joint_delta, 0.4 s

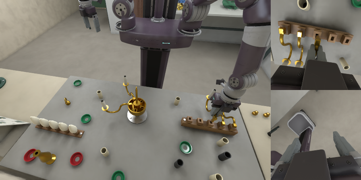R joints 88 -14 28 130 0 36 -60, 68 -405 325, 0 1 -100, -46 -89 -1, 94. L joints 24 44 30 84 1 21 -26, 440 353 116, 3 0 -100, -1 -100 0, 9. Torso joints 822. Base. Camera 825 47 670, -63 -15 -76, -21 98 -3

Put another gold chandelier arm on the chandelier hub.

L391391513594490507537491 B500500500
